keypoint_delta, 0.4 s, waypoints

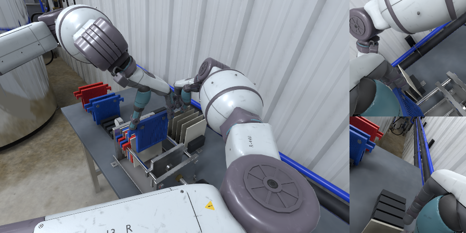R 64 457 693, -5 100 7, -49 -9 87, 3, tips 21 41 153, 24 75 155, 9 55 93. L -35 354 465, 0 100 1, -83 1 -56, 110, tips 21 8 153, 29 -115 157, 6 -128 155. Base. Camera 605, 5 59 80, 100 -9 0

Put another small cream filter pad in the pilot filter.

R500510498498500504502501497t500504500i501494500m499499500 L491566507513499508489500492t499492502m501510501 B500500500
